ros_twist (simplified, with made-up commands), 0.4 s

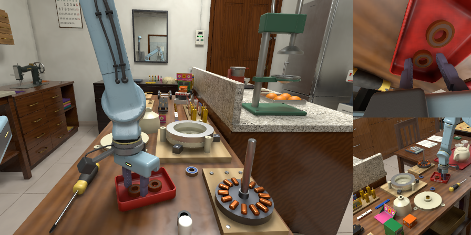R 442 -202 23, -1 0 -100, 40 -92 0, 42. Base. Camera 323 -576 312, 53 79 -31, 84 -55 2

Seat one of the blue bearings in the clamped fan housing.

twist: {linear: {x: 0.089, y: -0.002, z: 0.088}, angular: {x: 0.00, y: 0.00, z: -0.46}}
gripper: {position: 0.046}
cmd_vel: {linear: {x: 0.000, y: 0.000}, angular: {z: 0.000}}
